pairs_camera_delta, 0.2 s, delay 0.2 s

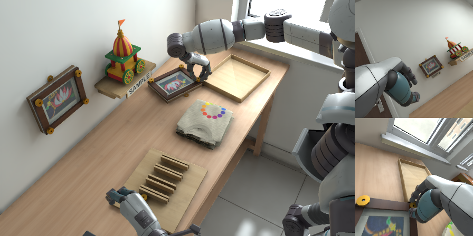R 102 -202 1701, 1 70 71, 97 -18 17, 14, tips 22 42 152, 33 77 154, 8 75 154. L -161 249 978, -55 9 83, 47 85 22, 24, tips 21 -35 153, 30 -80 155, 6 -80 155. Base. Camera 1112, -1 -71 -71

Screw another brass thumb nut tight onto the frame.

R: position x=+0 y=+2 z=+0 rotation rx=-0.3 ry=+1.4 rz=+1.2 grip=-14 thumb thumb_x=+1 thumb_y=+17 thumb_z=-5 index index_x=-2 index_y=-10 index_z=-3 middle middle_x=+0 middle_y=-8 middle_z=-3 | L: position x=+0 y=+0 z=+0 rotation rx=+0.0 ry=+0.0 rz=+0.0 grip=-1 thumb thumb_x=+0 thumb_y=+0 thumb_z=+0 middle middle_x=+0 middle_y=+0 middle_z=+0
